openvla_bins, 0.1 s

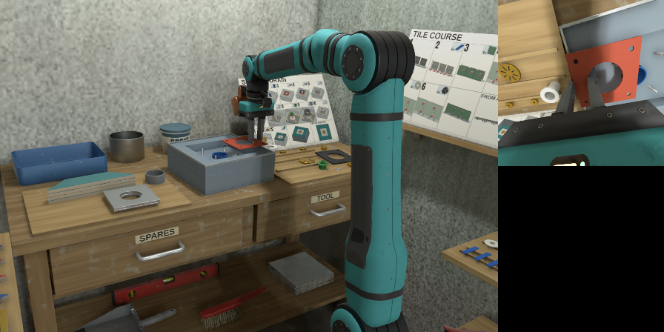R 22 -95 1441, -3 94 34, -83 17 -54, 24. Camera 517, 3 -94 -34

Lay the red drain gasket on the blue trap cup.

115 129 125 128 128 128 34
